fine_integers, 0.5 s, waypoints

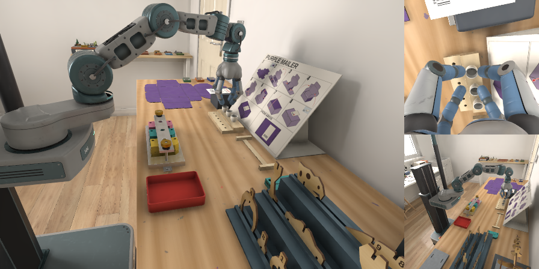R 687 233 883, -1 -1 -100, 59 -81 0, 39, tips 0 -29 157, 28 0 157, 0 29 157, -29 0 157. Base. Camera 357 -639 1186, 23 86 -46, 97 -23 5
68680,23254,88259,29826,9742,-149,3858,0,-2875,15730,2841,0,15720,0,2883,15724,-2913,0,15738,0,0,0

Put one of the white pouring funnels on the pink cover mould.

68834,23318,85253,29847,9838,12,3849,0,-2869,15732,2898,0,15688,0,2872,15716,-2903,0,15736,-5,0,1
